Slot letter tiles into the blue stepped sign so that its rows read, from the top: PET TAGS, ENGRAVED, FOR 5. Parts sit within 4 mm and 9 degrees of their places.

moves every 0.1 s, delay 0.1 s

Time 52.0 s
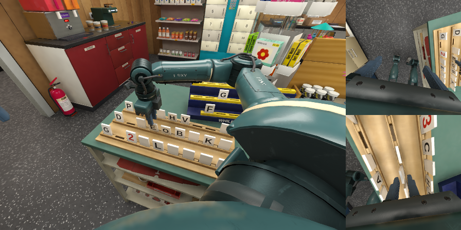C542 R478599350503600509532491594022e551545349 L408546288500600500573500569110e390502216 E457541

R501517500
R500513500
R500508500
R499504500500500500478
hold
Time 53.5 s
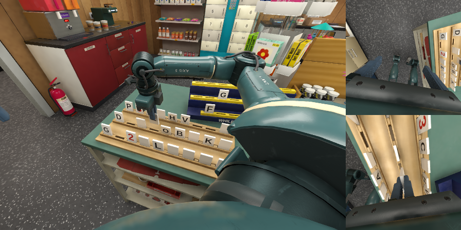C542 R480592352503600508531491595006e553543349 L408546288500600500572500569110e390502216 E457541

R545480537498496501500
R551491542498496501500
R553498544497496500500
R553501545497495500500
R551501543498495501500
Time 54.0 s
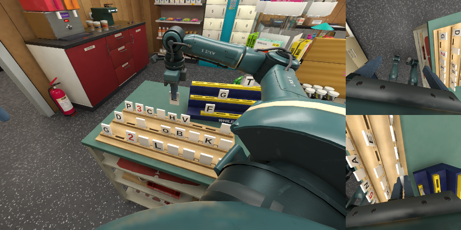C542 R503582372501600504525496597006e571540343 L408546288500600500573500569110e390502216 E457541

R549500541498496501500
R544500537498496500500
R533500528499497500500
R522500519500498500500
R511500510
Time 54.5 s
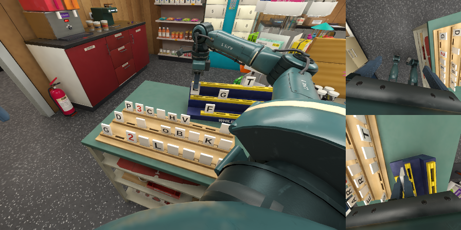C542 R526582391499600500518500598006e578541339 L408546288500600500572500569110e390502216 E457541

R504500504500499500500
R501503501
R500505500
R500506500
R499505500
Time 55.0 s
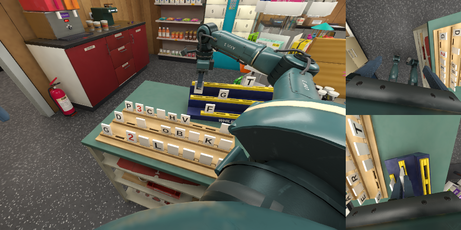C542 R529583394499600500516500599006e578541339 L408546288500600500572500569110e390502216 E457541

hold
hold
R500501499
hold
R500500500
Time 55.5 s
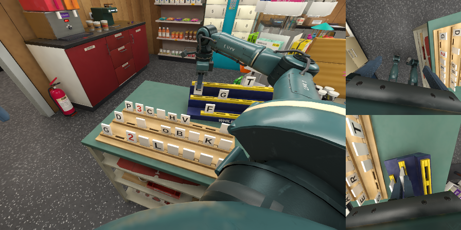C542 R529584394499600500516500599006e578541339 L408546288500600500572500569110e390502216 E457541

R500500500
R500503501
R501507501
R502509500
R503509499
R502509500
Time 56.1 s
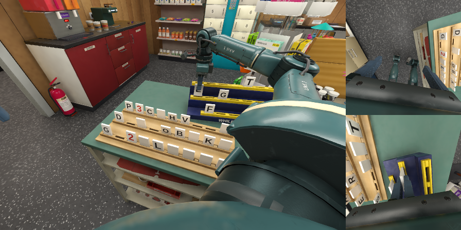C542 R529587394499600500516500599006e579542338 L408546288500600500573500569110e390502216 E457541

R502510500
R500510500
R499507500
hold
hold
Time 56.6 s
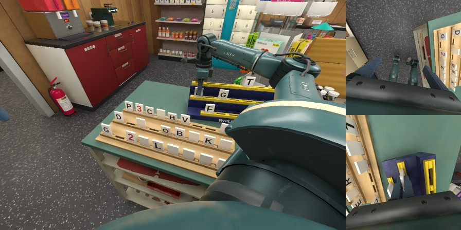C542 R530591394499600500516500599006e579542338 L408546288500600500573500569110e390502216 E457541

hold
R500501500500500500516
R500499500
R501494500e501496500
R500487499e500494500 Le500498500
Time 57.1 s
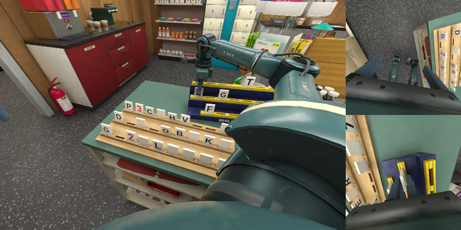C542 R530591394500600500516500599021e579542338 L408546288500600500573500569110e390502216 E457541

R499476499
R496467498
R487468494500502500500
R475477487500503500500
R460489480500504500500
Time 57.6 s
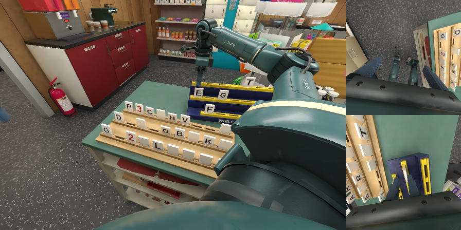C542 R526578392499600500518500598022e578540339 L408546288500600500572500569110e390502216 E457541

R448496475500505500500
R442500472499506499500e472496513
R440501471499506499500
R445507473500505500500
R451516476500505501500
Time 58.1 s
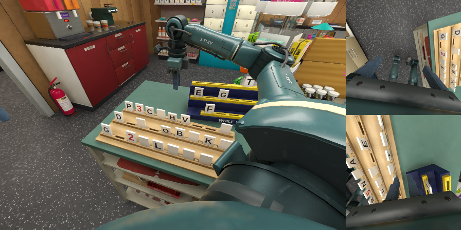C542 R499576379500600500527500596022e566538345 L408546288500600500572500569110e390502216 E457541

R464527482499504501500
R476534488
R488535494500501500500
R495532498
R499525500
